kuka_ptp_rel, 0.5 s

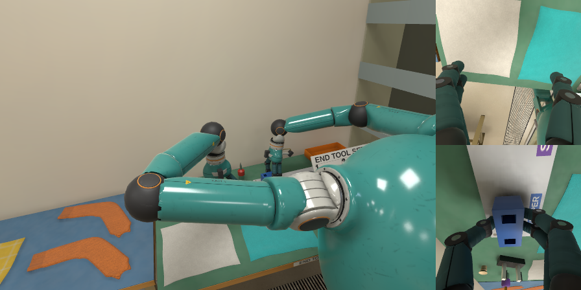R joints 98 24 -83 68 94 -70 -113, 529 63 860, 1 18 -98, -100 7 0, 30, tips 0 -23 145, 12 24 146, -12 24 146. L joints 39 102 -16 130 -76 88 -43, 326 354 991, 0 0 -100, 0 -100 0, 126, tips 0 75 145, 12 -74 147, -12 -74 147. Torso joints 461. Base. Camera -329 516 1535, 86 -23 -46, -31 -95 -10

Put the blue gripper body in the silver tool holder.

R: PTP_REL {A1 -0.41, A2 -0.50, A3 -0.09, A4 -0.81, A5 -0.23, A6 0.24, A7 -0.41}
R: GRIP(14.8)
R: SET_thumb({thumb_x 0.0, thumb_y -11.7, thumb_z 7.2})
R: SET_index({index_x 0.0, index_y 9.3, index_z 4.5})
R: SET_middle({middle_x 0.0, middle_y 10.3, middle_z 4.5})
L: PTP_REL {A1 3.33, A2 -4.78, A3 -2.00, A4 -2.59, A5 -1.80, A6 5.01, A7 1.12}
L: GRIP(120.7)
L: SET_thumb({thumb_x 0.0, thumb_y -8.0, thumb_z 0.0})
L: SET_index({index_x 0.0, index_y 9.0, index_z 0.0})
L: SET_middle({middle_x 0.0, middle_y 9.0, middle_z 0.0})
